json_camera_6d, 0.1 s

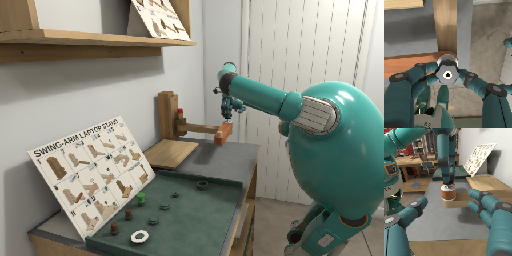R 234 -98 1440, -34 44 -83, -94 -7 34, 70, tips 0 -44 145, 12 42 147, -12 43 147. L 193 -77 1335, 1 96 28, 45 -26 85, 34, tips 0 25 145, 12 -25 146, -12 -25 147. Base. Camera 510, -3 -96 -29
{"right": {"position": [0.234, -0.098, 1.440], "rotation": [-0.093, -0.897, -0.431, -0.937, -0.068, 0.343], "gripper": 0.070, "thumb": [0.000, -0.044, 0.145], "index": [0.012, 0.042, 0.147], "middle": [-0.012, 0.043, 0.147]}, "left": {"position": [0.193, -0.077, 1.335], "rotation": [-0.891, -0.116, 0.438, 0.453, -0.258, 0.853], "gripper": 0.034, "thumb": [0.000, 0.025, 0.145], "index": [0.012, -0.025, 0.146], "middle": [-0.012, -0.025, 0.147]}, "base": [0.000, 0.000, 0.000]}

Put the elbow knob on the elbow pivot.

{"right": {"position": [0.234, -0.098, 1.440], "rotation": [-0.093, -0.897, -0.431, -0.937, -0.068, 0.343], "gripper": 0.070, "thumb": [0.000, -0.044, 0.145], "index": [0.012, 0.043, 0.147], "middle": [-0.012, 0.043, 0.146]}, "left": {"position": [0.193, -0.076, 1.334], "rotation": [-0.891, -0.111, 0.440, 0.453, -0.265, 0.851], "gripper": 0.019, "thumb": [0.000, 0.010, 0.140], "index": [0.012, -0.013, 0.143], "middle": [-0.012, -0.012, 0.143]}, "base": [0.000, 0.000, 0.000]}
